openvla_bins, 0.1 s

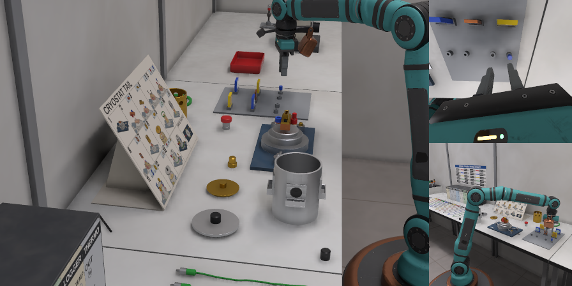R 242 -255 2204, -1 90 43, -8 -43 90, 30. Camera 827, 1 -90 -44

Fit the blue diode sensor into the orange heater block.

128 134 133 128 128 128 70
